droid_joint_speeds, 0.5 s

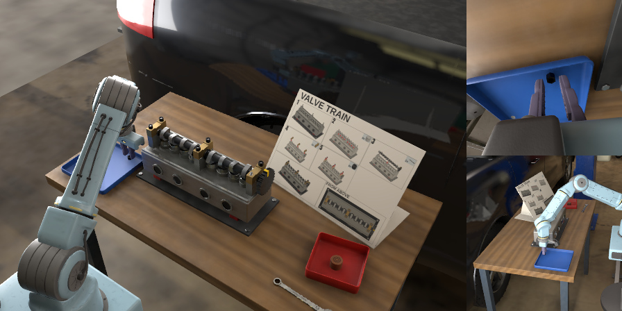R joints -16 56 30 82 -49 59 40, 567 326 29, 1 -1 -100, 1 -100 1, 22. Torso joints 492. Base. Camera -224 -666 1030, 63 44 -64, 57 -82 0

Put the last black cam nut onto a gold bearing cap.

[0.01, 0.01, -0.01, 0.02, 0.00, -0.04, 0.02, 0.69, 0.000, 0.000, 0.000, 0.000]
